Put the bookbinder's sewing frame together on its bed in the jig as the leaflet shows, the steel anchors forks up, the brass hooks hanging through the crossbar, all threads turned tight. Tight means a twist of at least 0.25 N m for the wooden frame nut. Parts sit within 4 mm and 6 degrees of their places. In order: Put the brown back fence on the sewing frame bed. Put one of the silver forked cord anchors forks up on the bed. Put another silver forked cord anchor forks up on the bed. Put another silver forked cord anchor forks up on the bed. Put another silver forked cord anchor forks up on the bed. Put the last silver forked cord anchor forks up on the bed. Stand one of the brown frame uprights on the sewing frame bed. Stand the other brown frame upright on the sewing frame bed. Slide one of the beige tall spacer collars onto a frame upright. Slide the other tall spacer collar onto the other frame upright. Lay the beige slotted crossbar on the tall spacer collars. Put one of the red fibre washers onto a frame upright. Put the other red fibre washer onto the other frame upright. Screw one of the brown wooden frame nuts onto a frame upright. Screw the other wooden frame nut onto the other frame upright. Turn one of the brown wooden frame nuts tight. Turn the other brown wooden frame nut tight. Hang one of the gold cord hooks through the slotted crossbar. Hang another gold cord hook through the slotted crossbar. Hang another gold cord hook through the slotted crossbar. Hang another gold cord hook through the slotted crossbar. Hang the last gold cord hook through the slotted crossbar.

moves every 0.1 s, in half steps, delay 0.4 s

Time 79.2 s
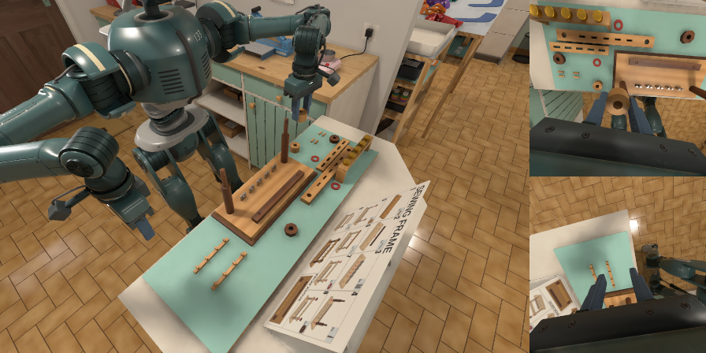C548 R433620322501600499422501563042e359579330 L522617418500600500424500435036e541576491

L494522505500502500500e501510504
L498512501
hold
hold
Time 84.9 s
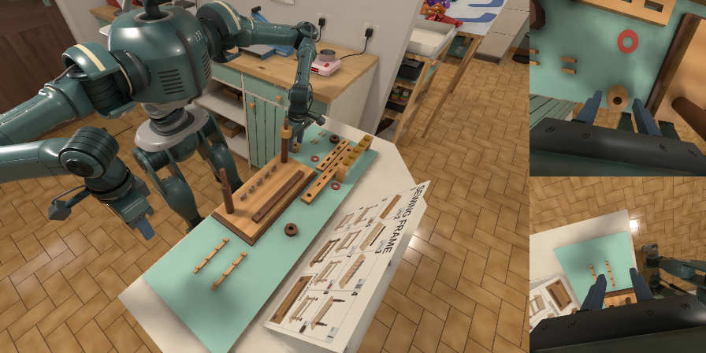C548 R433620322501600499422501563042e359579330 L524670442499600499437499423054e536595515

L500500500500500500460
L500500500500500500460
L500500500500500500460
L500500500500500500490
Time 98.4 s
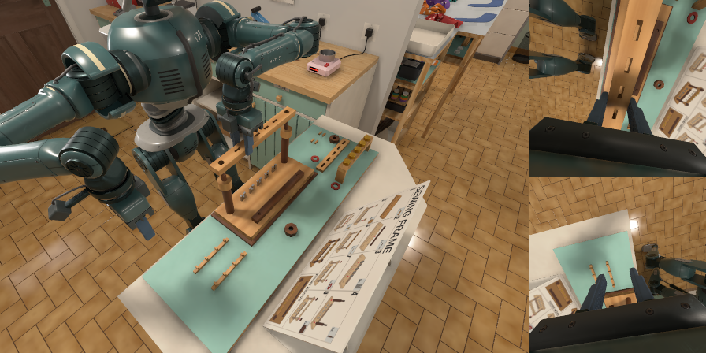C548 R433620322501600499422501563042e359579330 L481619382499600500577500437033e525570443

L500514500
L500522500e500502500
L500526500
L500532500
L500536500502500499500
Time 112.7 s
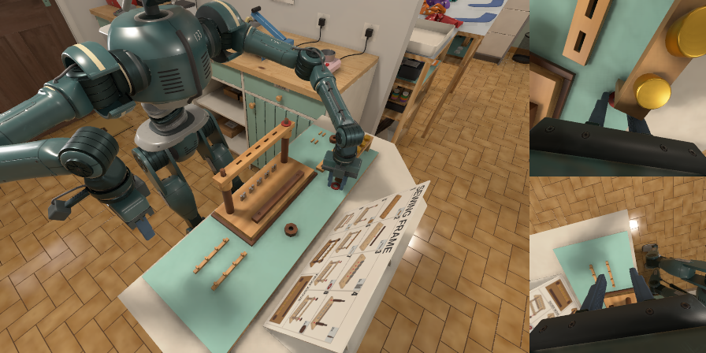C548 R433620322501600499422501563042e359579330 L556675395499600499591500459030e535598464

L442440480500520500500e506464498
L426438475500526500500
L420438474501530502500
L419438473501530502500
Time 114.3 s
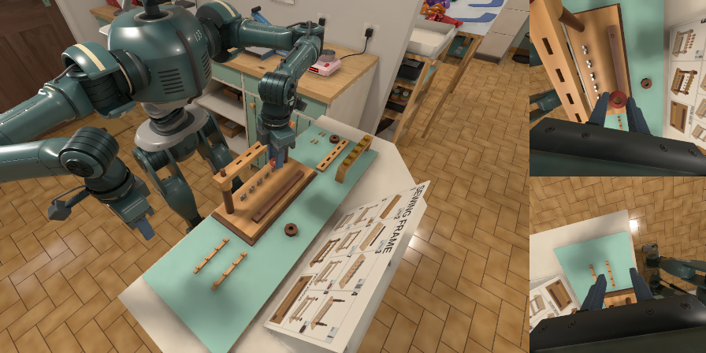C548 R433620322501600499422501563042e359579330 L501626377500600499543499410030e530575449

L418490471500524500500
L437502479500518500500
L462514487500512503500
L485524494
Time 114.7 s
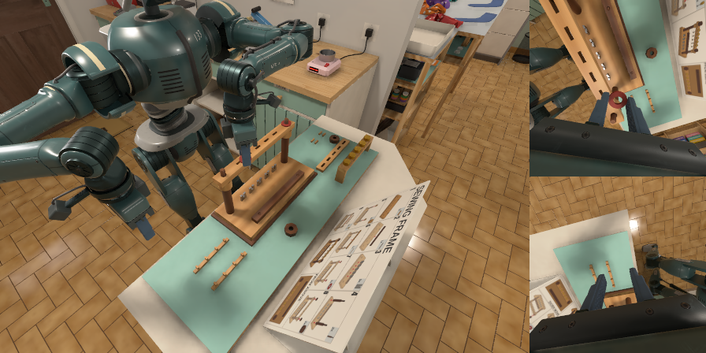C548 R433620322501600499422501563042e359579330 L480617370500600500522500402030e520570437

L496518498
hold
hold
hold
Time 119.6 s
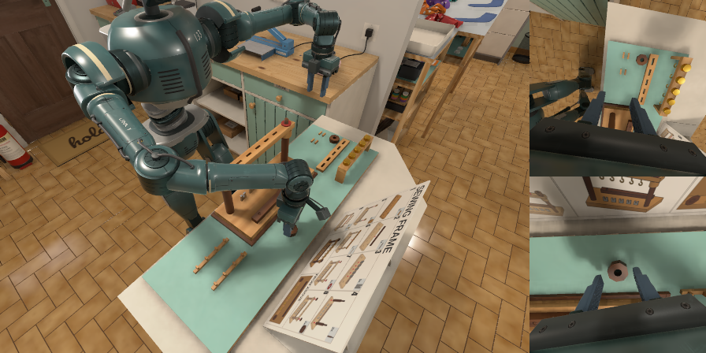C548 R517666352501600501453501412053e442598344 L543621458500600499573500432043e530577530

hold
hold
hold
hold
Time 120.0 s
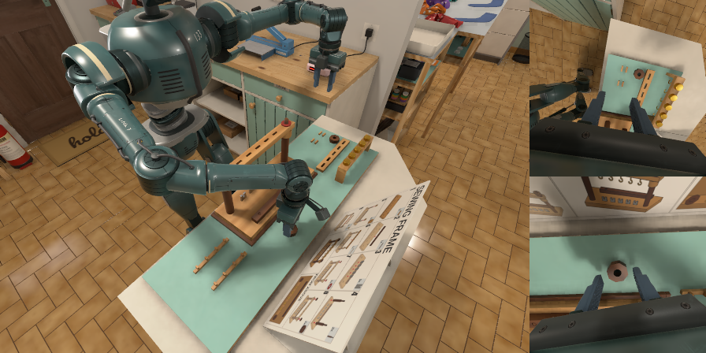C548 R516666352501600501453501412053e442598344 L549622465500600499577500437043e526578536

hold
L499500498
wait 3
R501514502
R501526502498500501500
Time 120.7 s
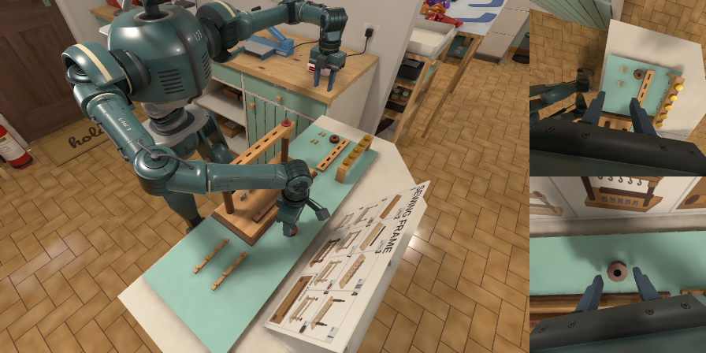C548 R516666352501600501453501412053e442598344 L549622465500600500577500436043e526578536

R501530502
R501524502
R500514500
hold
hold
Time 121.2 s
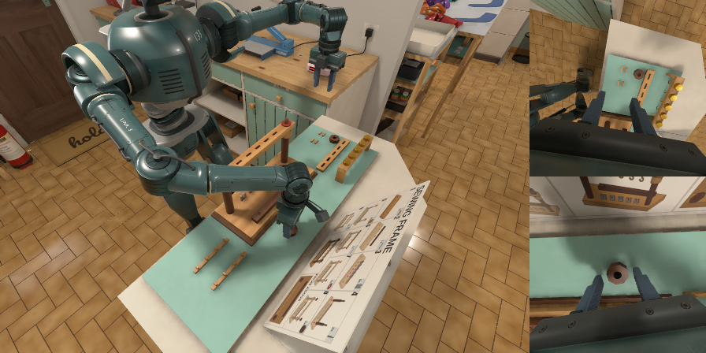C548 R517669352500600500453500412053e443600345 L549622465500600500577500436043e526578536

R500500500500500500460
R500500500500500500460
R500500500500500500460
R500500500500500500460
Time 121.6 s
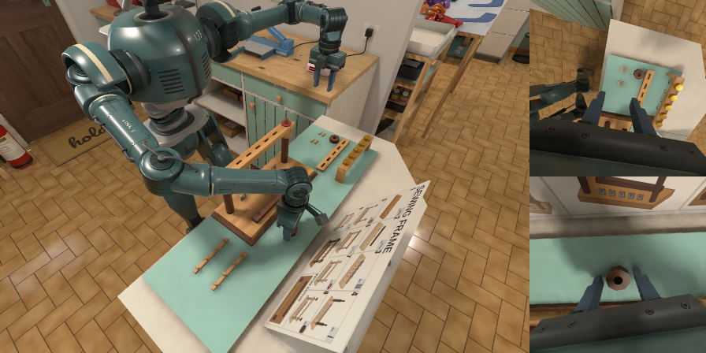C548 R517672352500600500452500412053e443601346 L549622465500600500577500436043e526578536

hold
hold
R500498500
R500484500
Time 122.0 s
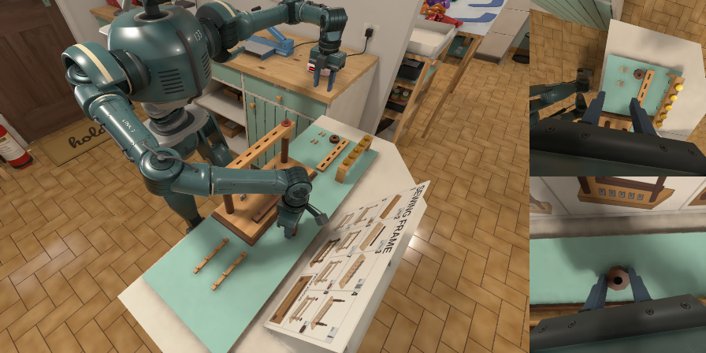C548 R517672352500600500452500412036e443601346 L549622465500600500577500436043e526578536

R497468500
R485450504500496500500
R473436509500492500500
R459424513500486500500
R446418515500482500500
R440414518501482502500
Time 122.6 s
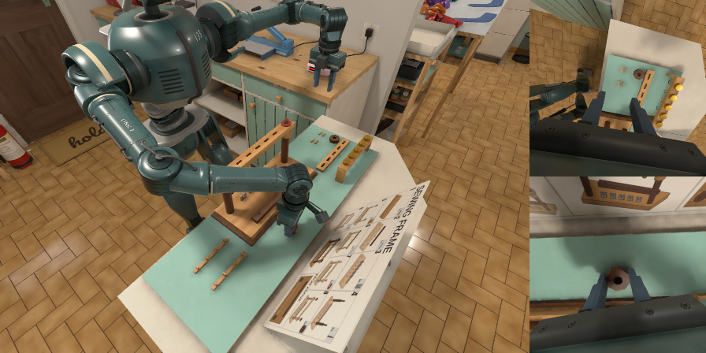C548 R517668352500600500453500412036e443600345 L549622465500600500577500436043e526578536

R441412519501480502500
R441412519501480502500
R440414518501480502500
R440414518501480502500
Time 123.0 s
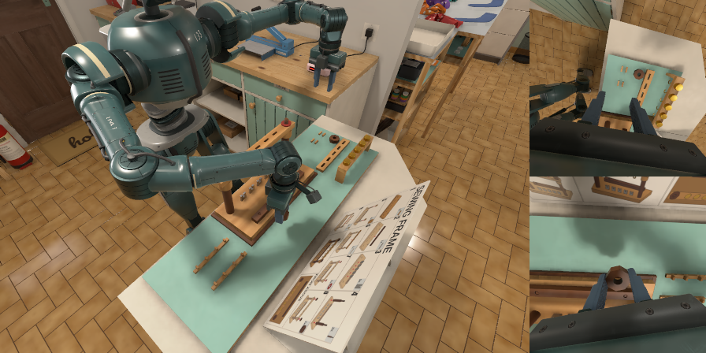C548 R508652355501600499462500408036e434592336 L549622465500600500577500436043e526578536

R439416520501482502500
R434422523501480502500
R428434522501480502500
R429458521501484502500
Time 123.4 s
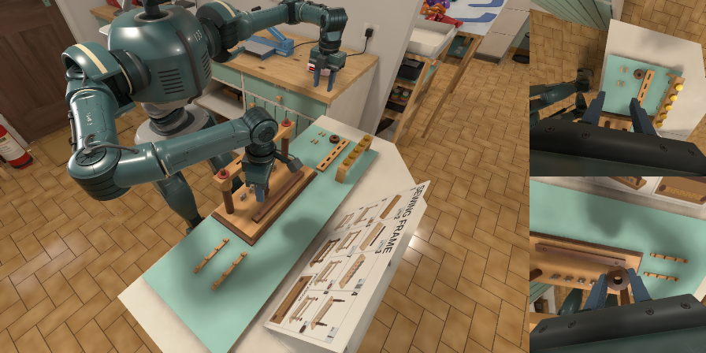C548 R494633359502600500476500403036e424583330 L549622465500600500577500436043e526578536

R441486519501488502500e461490490
R463510512500492503500
R484522505
R494518502501498502500
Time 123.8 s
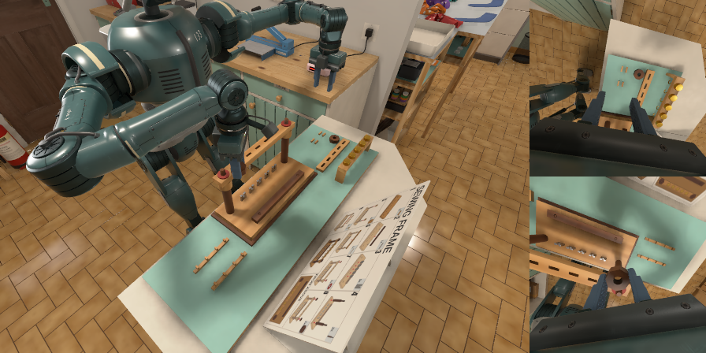C548 R479616364502600500491500400036e414576326 L549622465500600500577500436043e526578536

hold
hold
hold
R503504500
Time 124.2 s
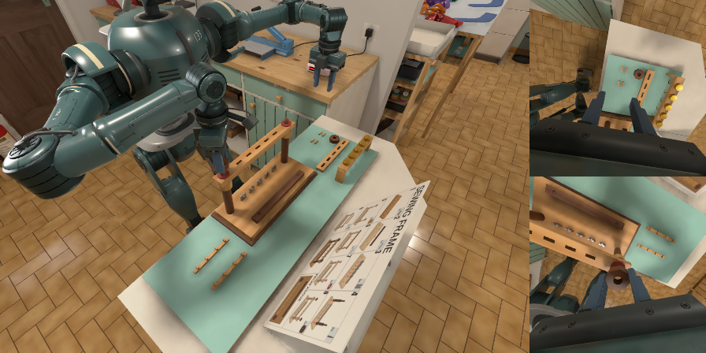C548 R470616366501600499497499400036e409576325 L549622465500600500577500436043e526578536

R503510500499500498500
R502512499
R500512500
R500512500
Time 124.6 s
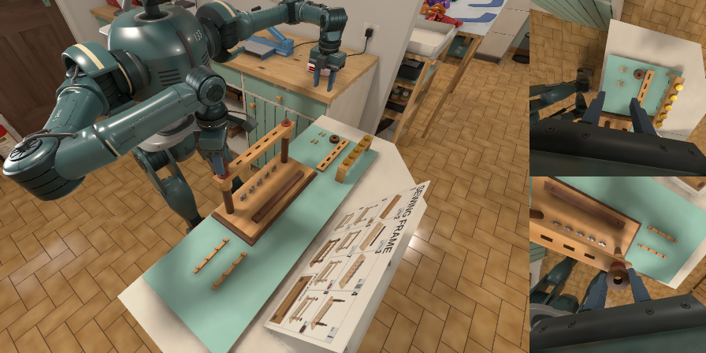C548 R470617366501600500498500400036e408576325 L549622465500600500577500436043e526578536

R500510500
hold
hold
L503508497500492500509
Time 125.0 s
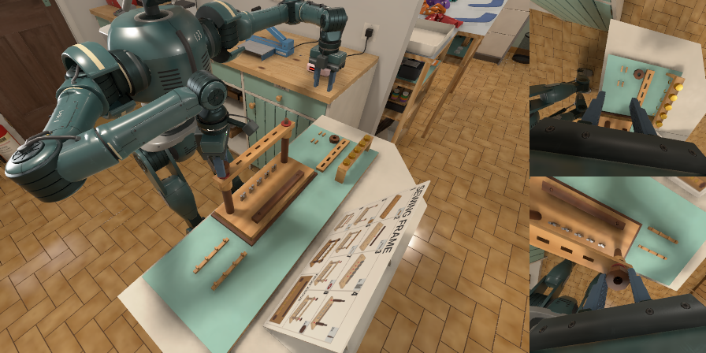C548 R471620366501600500498500400036e408577325 L549622465500600500577500436043e526578536

L508518494500480500500
L514532492500464500500
L521546491500452500500
L526556487500442500500
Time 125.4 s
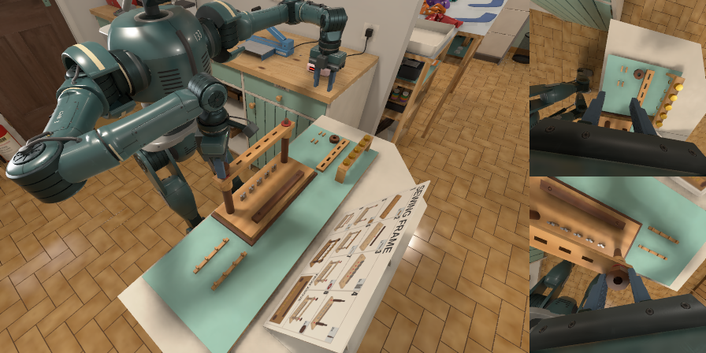C548 R471621366501600499498499400036e408578325 L549622465500600500578500437044e526578536

L526560484500436500500
L526560484500434500500
L526560487502434499500e513506482
L527560486502434499500
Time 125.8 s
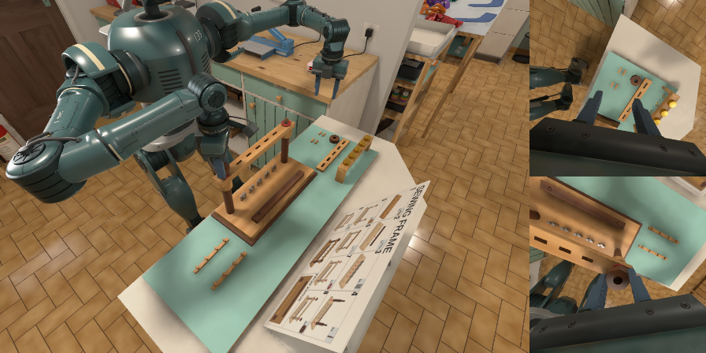C548 R471621366501600499498499400036e408578325 L552630463500600500593500463052e527580535

L527560486499434498500
L526562487499434498500
L524560486499434498500
L524560486500438500500
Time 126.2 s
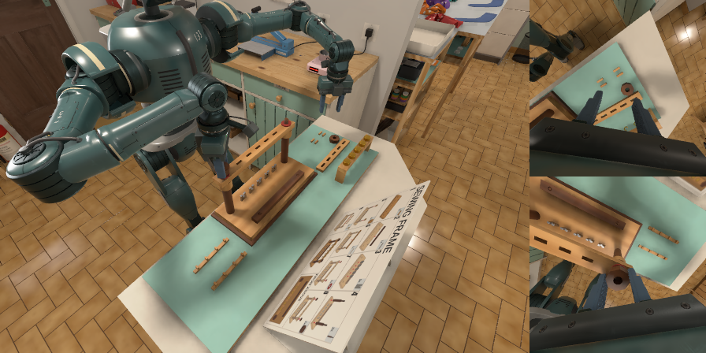C548 R471621366501600499498499400036e408578325 L558644460500600501599500514052e530582530

L521558488500448500500
L513550494499468498500
L506538498499488498500
L502520499
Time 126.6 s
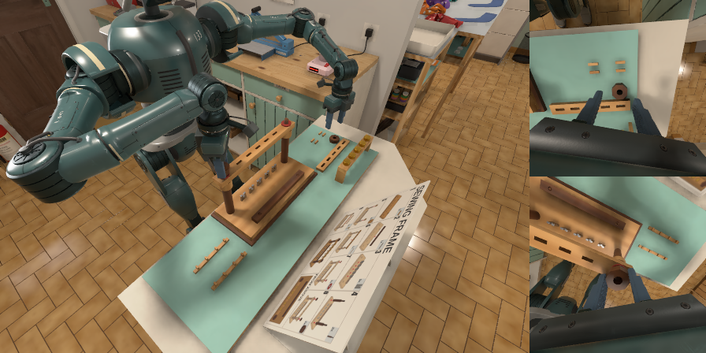C548 R471621366501600499498499400036e408578325 L564658456500600500580500560052e533586524

hold
hold
hold
L501510502
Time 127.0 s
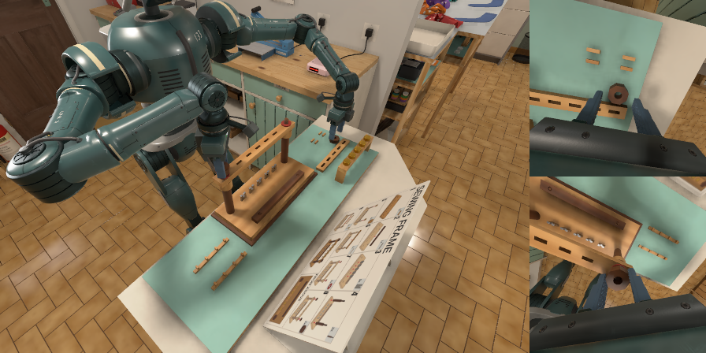C548 R471621366501600499498499400036e408578325 L566668455500600500566500575052e535590520

L500522503
L500526503503500500500
L501524502503500500460e502500493
L500514500500500500460
L500502500500500500460
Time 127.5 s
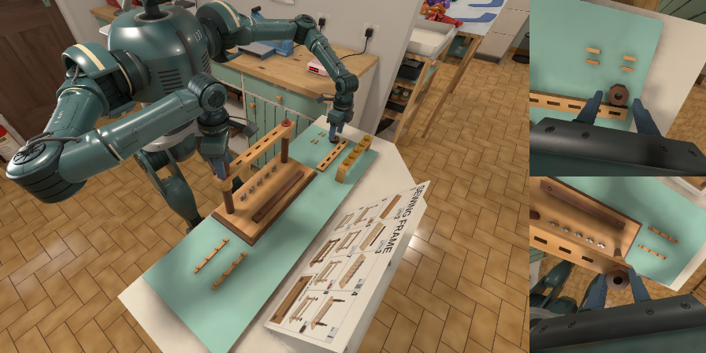C548 R471621366501600499498499400036e408578325 L566669455500600499566501575052e535590520

L500500500500500500461
hold
L500500500
L500498500
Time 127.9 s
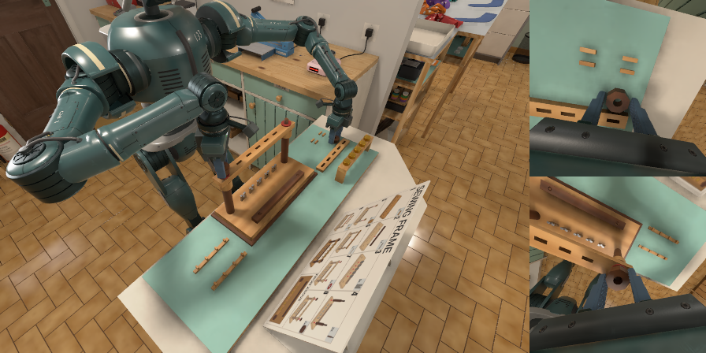C548 R471621366501600499498500400036e408578325 L566673455500600500566500575039e535591518

L500486500
L496470498500498500500
L485452491500490500500
L473438483500480500500
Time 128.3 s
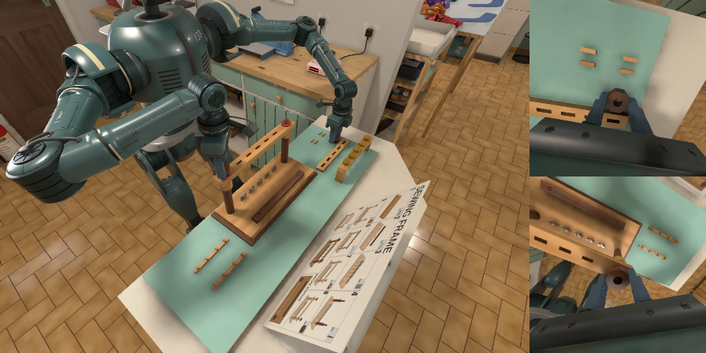C548 R471621366501600499498499400036e408578325 L566673455500600500566500575036e535591518

L458430470500470500500
L446426461500460500500
L439426459500456500500
L439428459500458503500
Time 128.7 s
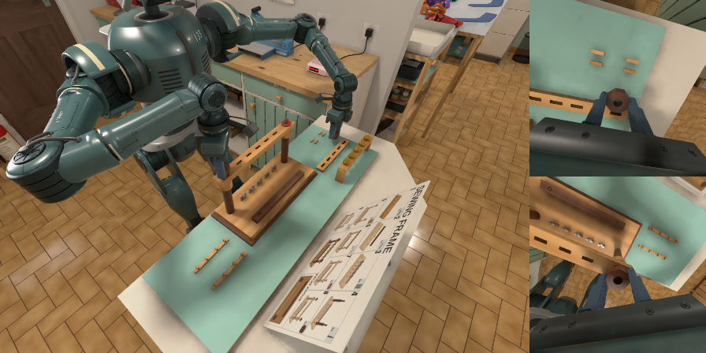C548 R471621366501600499498499400036e408578325 L564665454500600500562500579036e535589520

L441424458500458503500e511474478
L441426458500456500500
L438424458500456500500
L438424458501456502500
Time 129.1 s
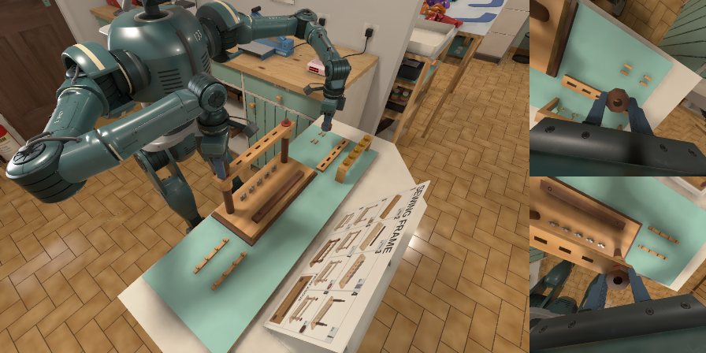C548 R471621366501600499498499400036e408578325 L552649446500600500536500593036e535586520

L439426459501456502500
L436430456500456500500
L431442453498456501500
L426458449498456501500e507468435
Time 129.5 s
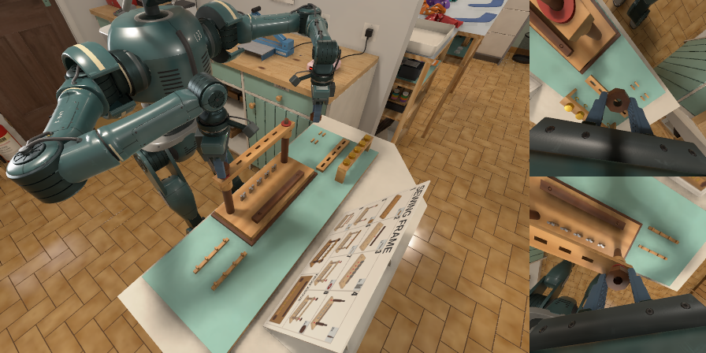C548 R471621366501600499498499400036e408578325 L538632437500600500503500600036e538580513

L432478454500464500500
L446494461500472500500
L470512478500482500500
L488522492
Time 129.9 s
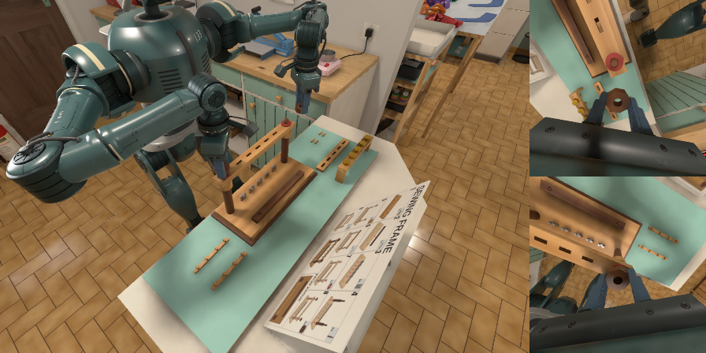C548 R471621366501600499498499400036e409578325 L523617427499600500470500595036e540575501

L496518498498498501500
hold
hold
hold
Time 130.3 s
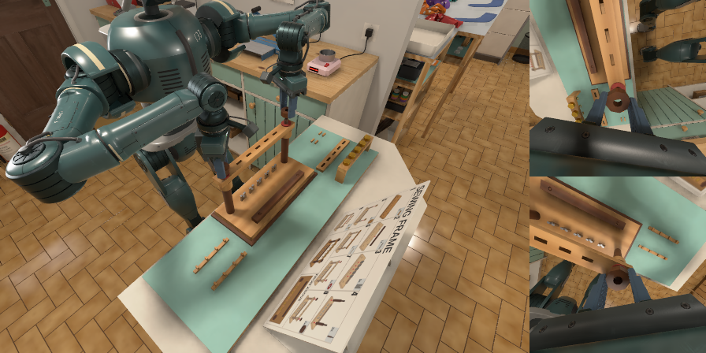C548 R471621366501600500498500400036e408578325 L513617420500600501453499588036e541571490

L501506502
L501512502
L501514502
L502512499
L500508500
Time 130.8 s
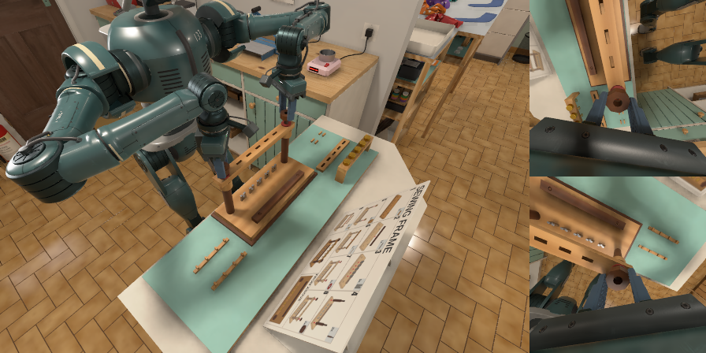C548 R471621366501600499498499400036e408578325 L513619420499600500453500588036e541572490

L500504500
hold
hold
R500502500502544499500 L500502500500546500500
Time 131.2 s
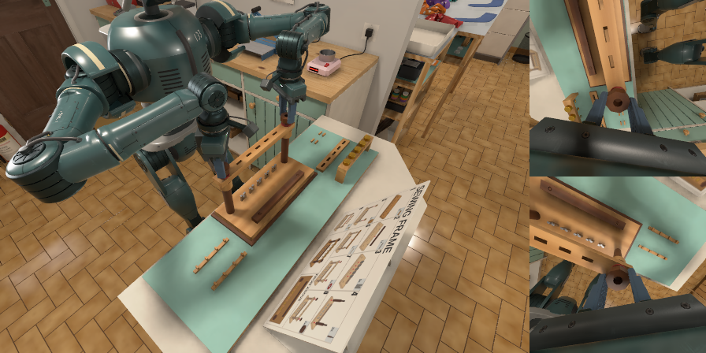C548 R471621366501600499498499400036e408578325 L513622420499600500453499588036e541574490

R500502500502590499500 L500502500500590500500
R500502500500604500500 L500502500500604500500e501506502
R500502500500604500500 L500502500500606500500
R500502500502604499500e498492501 L500502500500606500500
R500502500502606499500 L500502500500608500500
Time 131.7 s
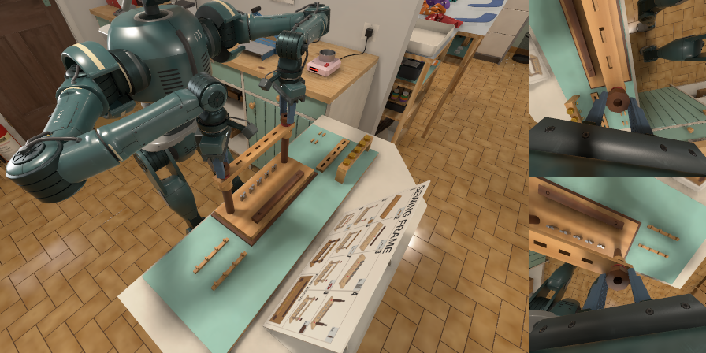C548 R470621366501600500484500401036e408578325 L513622420499600500466500594036e541574490

R500502500502606499500 L500502500498608501500e499504498
R502502499502606499500 L500502500498606501500
R502502499500606500500e497490500 L500502500500606500500
R501502502499604498500 L500502500501606502500
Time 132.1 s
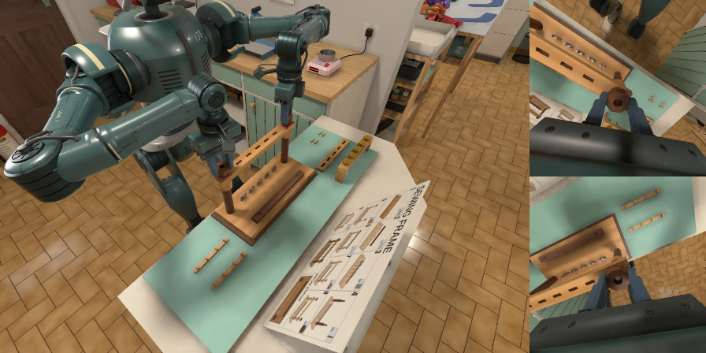C548 R470621366501600499418500443036e408577325 L513622420499600500544500590036e541576490

R501502502499604498500 L500502500501606502500
R500502500500604497500 L500502500501606502500e501504502
R502502499500606497500 L500502500501608502500
R502502499500604500500 L500502500501606502500
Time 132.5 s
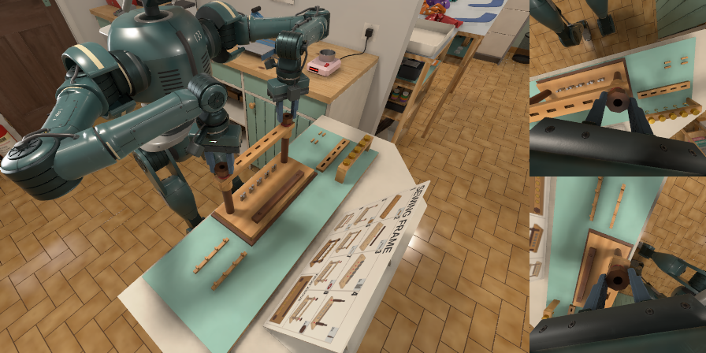C548 R470621366500600500402500520036e408575325 L513622420500600499596501530036e541577490

R503502500500604500500 L500502500501604502500
R500502500499606498500e498490501 L501502502501606502500e500502500
R500502500499606498500 L501502502500606500500
R500502500499606498500 L500502500500606500500
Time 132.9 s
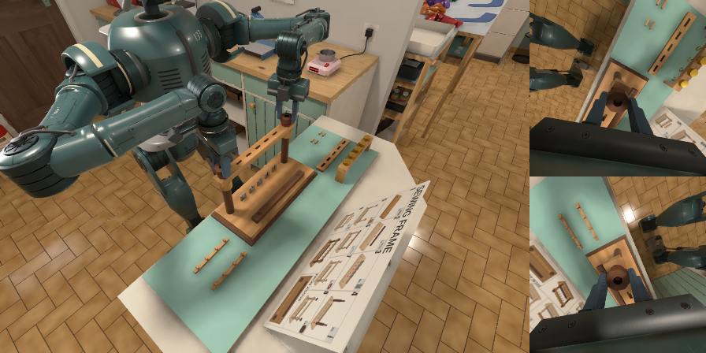C548 R470621366501600500447501585036e407574325 L513622420499600499586500450036e541578490

R503502500500606500500 L500502500502608499500
R502502499500604500500e503490503 L500502500502606499500
R502502499500604500500 L501502502500604500500e500500500
R500502500500604500500 L501502502500606500500
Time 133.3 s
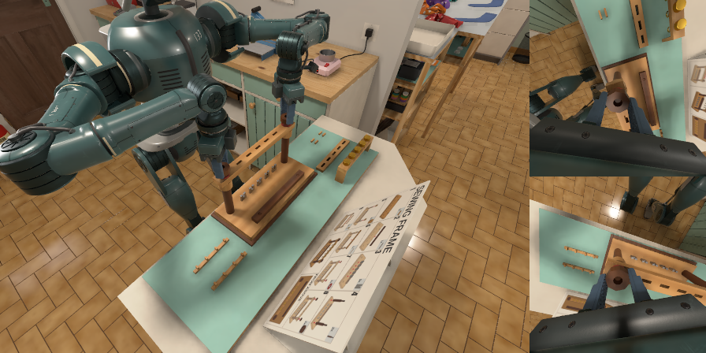C548 R470621366501600500524500597036e407573325 L513622420499600499524499403036e541579490

R500502500500604500500 L500502500502606499500
R500502500500604500500 L500502500502606499500
R502502499500604500500 L503502500500604500500e500500500
R503502500500596500500e503486503 L503502500500598500500
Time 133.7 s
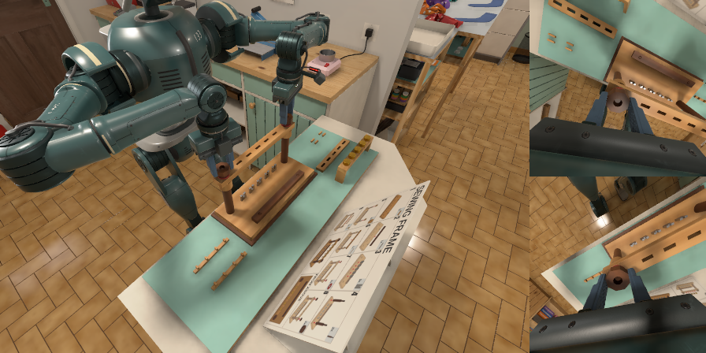C548 R470621366501600500587499549036e407571325 L513622420499600499445498416036e541580490

R503502500500560500500 L502502499500562500500
R500502500500520500500
L500502500
hold
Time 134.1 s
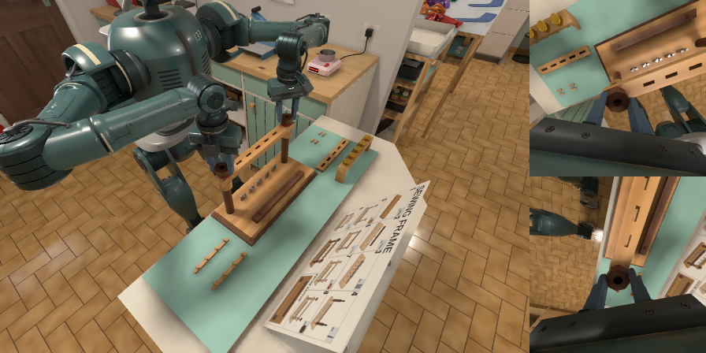C548 R470621366501600500596499472036e407570325 L513622420499600499402498482036e541581489

R502502499500500500510 L500502500502500499510
hold
hold
hold
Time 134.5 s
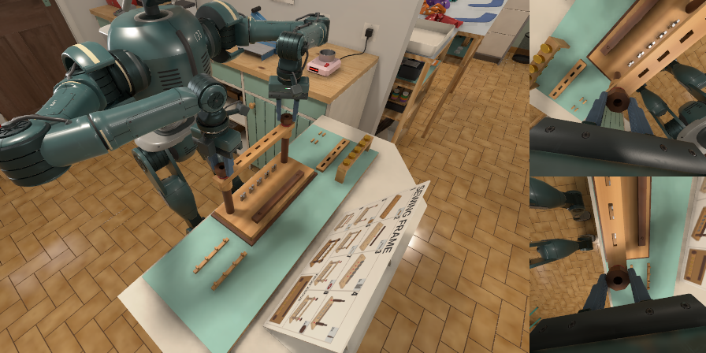C548 R470621367501600500585499447036e407568325 L513622420498600499400498510036e541581489

R498498501500492500500 L500500500500492500500
R500498500500456500500 L502500499500456500500
R500500500500418500500 L502500499500418500500
R500500500500402500500 L500500500500400500500
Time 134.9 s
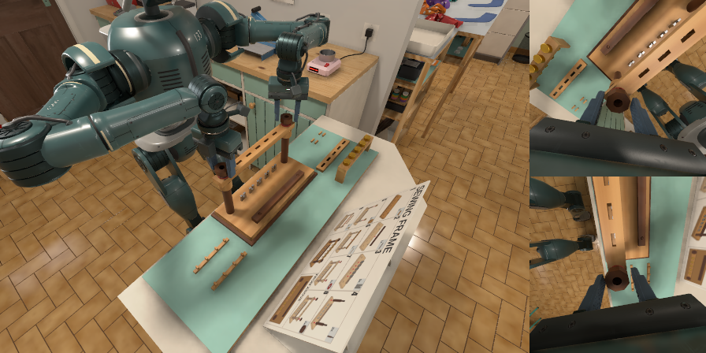C548 R471622366501600500585499447046e407568325 L513623420499600500400499510046e541581489

R498500501500398500500 L500500500500398500500
R500500500500398500500 L500500500500398500500
R500502500500398500500 L500500500500398500500e501492502
R500502500500398500500 L500500500502400499500
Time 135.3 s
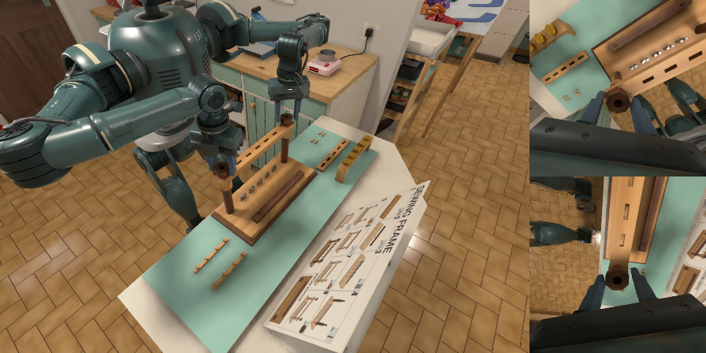C548 R471621366501600500597499477046e407569325 L513623420499600500403499477046e541581489

R500500500500398500500e499504498 L500500500502398499500
R499500498500398500500 L500500500500398500500
R500500500499398498500 L501500502500398500500
R500500500499398498500 L500500500500398500500e500492503
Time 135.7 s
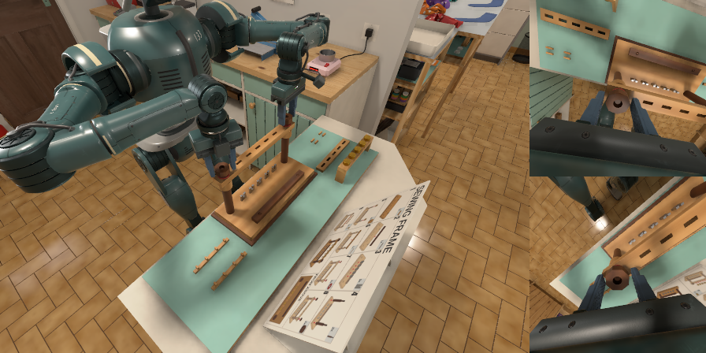C548 R470622367501600500585499552046e407572325 L513623420498600499447499415046e541581489

R500500500500398500500 L500500500500398500500
R500500500500398500500 L498500501500398500500
R502500499500398500500e500502500 L498500501502398499500
R502500499500398500500 L500500500503398500500
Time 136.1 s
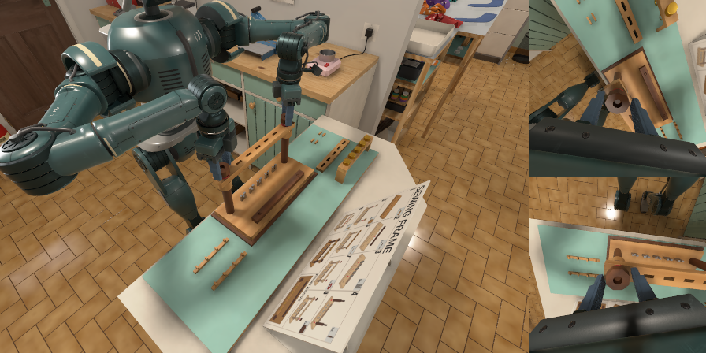C548 R470622366501600500523500597046e407573325 L513623420499600499523500403046e541580490

R500500500500398500500 L500500500501398502500e499490498
R500500500500398500500 L500500500500398500500
R500500500498398501500 L500500500500398500500
R500500500498396501500 L500500500500396500500
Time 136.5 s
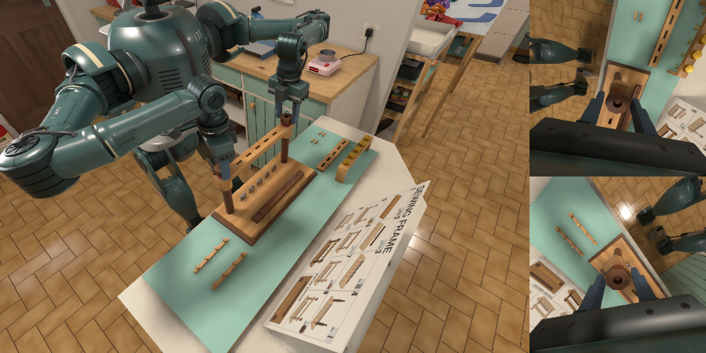C548 R470621366501600500448501585046e407574325 L513623420499600500585500447046e541579490

R500500500500398500500e500502500 L500500500500398500500
R500500500500400500500 L500500500500400500500
R500500500500398500500 L500500500500398500500e500492503
R500500500500396500500 L502500499500396500500
